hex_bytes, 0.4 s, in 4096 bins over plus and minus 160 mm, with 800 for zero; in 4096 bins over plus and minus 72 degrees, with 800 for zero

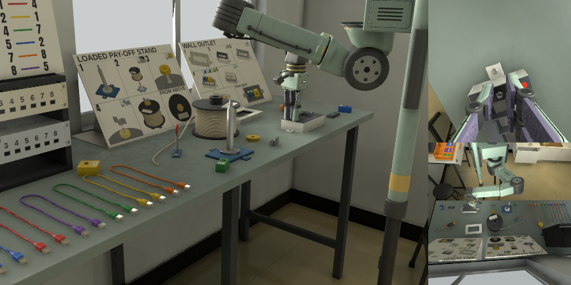R 272 409 1578, 0 100 0, -51 0 86, 16. Base. Camera 464, 0 31 95, 100 -1 0

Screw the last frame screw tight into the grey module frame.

8008008058008017FBFFF800800800
